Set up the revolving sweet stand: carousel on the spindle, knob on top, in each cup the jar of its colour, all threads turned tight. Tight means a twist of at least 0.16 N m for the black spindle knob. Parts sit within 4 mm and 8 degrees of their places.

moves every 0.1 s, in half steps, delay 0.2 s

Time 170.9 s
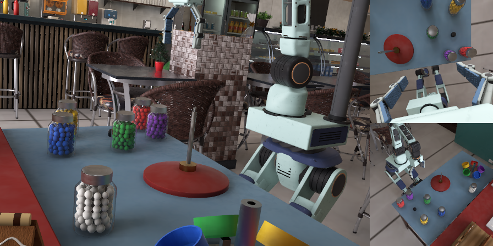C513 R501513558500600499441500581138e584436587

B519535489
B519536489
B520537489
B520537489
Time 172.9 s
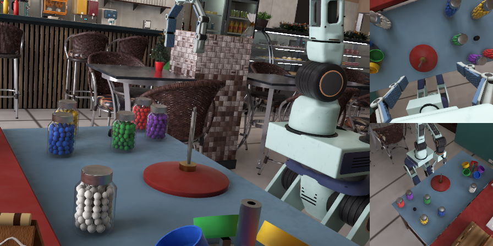C513 R503513512500600499451500587138e589436531

R513512451500498500460
R520518423500496500460
R524524407500496500460
R528526396500496500460
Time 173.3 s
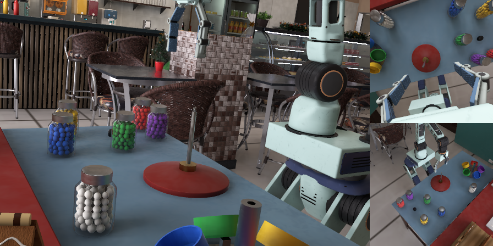C513 R505515505500600499450500587122e589436531

R530526396500496500461
R528526398
R526526399498496500500
R528526396
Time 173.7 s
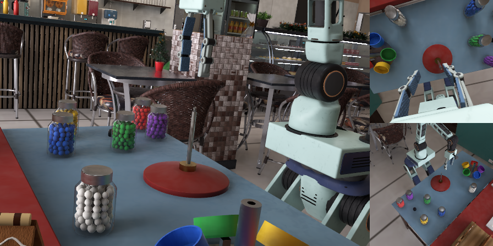C513 R511520482500600500448500585064e586436527

R526524399498496500500
R527524401500496500500
R528526398
R528528396498496500500
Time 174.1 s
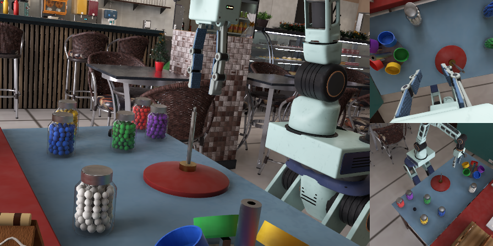C513 R517526460500600500445500584062e581438520

R528526396498496500500
R527524401498496500500
R528526398498496500500
R528526398498496500500
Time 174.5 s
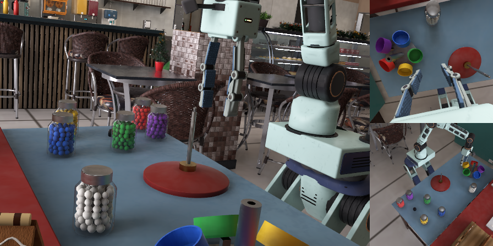C513 R523531437500600501443499583062e574443508

R527526401
R527526401498496500500
R526528399
R527534403498496500500
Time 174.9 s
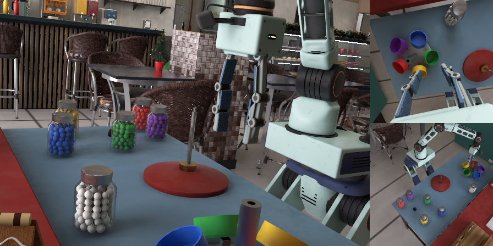C513 R529537415500600501441499581062e568452494

R523542412
R514546441498498500500
R506544474
R501526496
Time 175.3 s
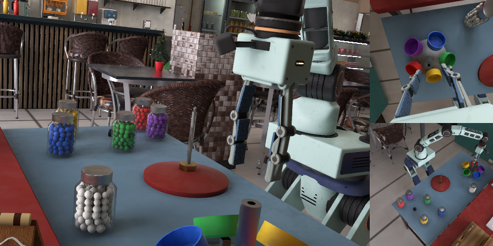C513 R534545395500600501439499580062e566465477

R500510500
hold
hold
hold
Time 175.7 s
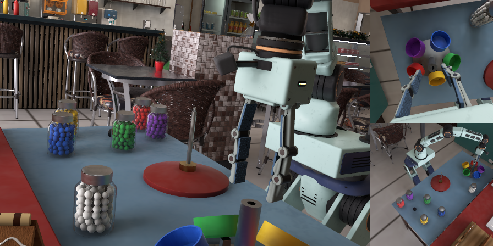C513 R535550393500600500439500579062e566468474

R499512504
R498528507
R497544505498500500500
R499552502
R498554500
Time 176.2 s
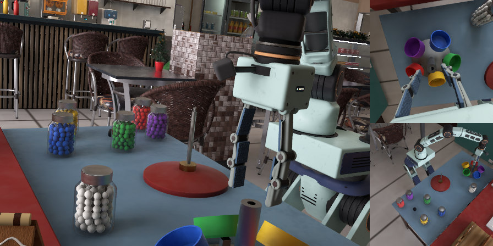C513 R535552394500600500439500579062e566468474

R500548500
R500534500
R500516500500500500460
R500508500500500500460
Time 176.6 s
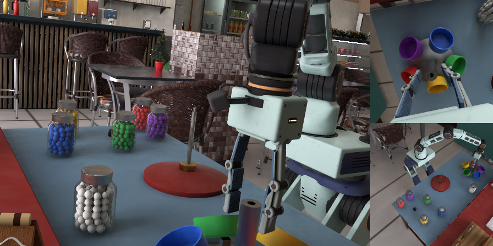C513 R534565394500600499439500579062e564470473

R500506500500500500460
R500502500500500500460
R500500502500500500463
hold
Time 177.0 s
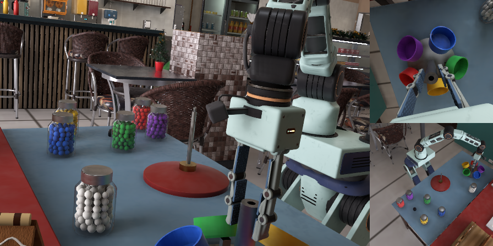C513 R534567394500600499439500579043e564471473

hold
R500500500
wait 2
R500474500
R499446504
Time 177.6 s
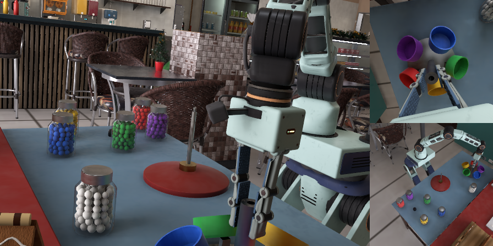C513 R534567394500600499439501580030e564471473

R495416520500496500500
R492402541500492500500
R485410565498488500500
R484426584500484500500
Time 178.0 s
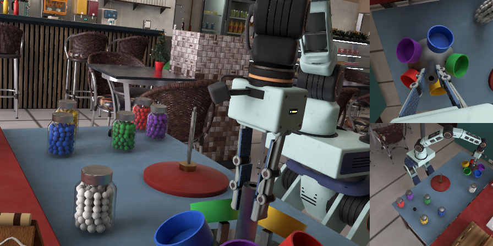C513 R534560395500600500439500579029e565467476

R482436593502482500500
R482438593502482500500
R482440591500482500500
R482438593502482500500
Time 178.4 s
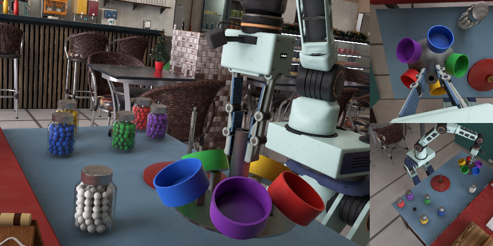C513 R531543410500600499431501572029e568453491

R482438591502484500500
R481440589502484500500
R482442593502482500500
R481442596502482500500
